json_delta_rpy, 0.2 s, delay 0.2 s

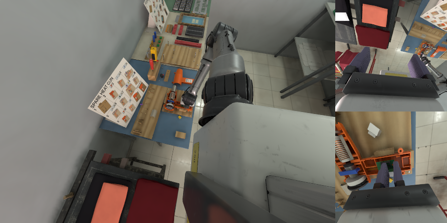R 92 -440 940, -1 -25 -97, -100 5 0, 14. L 454 118 1521, 0 0 -100, 0 -100 0, 94. Base. Head -80 69. Camera 170 -55 1711, 6 -36 -93, -98 -17 0

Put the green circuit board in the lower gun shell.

{"right": {"position": {"x": 0.4, "y": -0.1, "z": -2.5}, "grip": 0.10}}
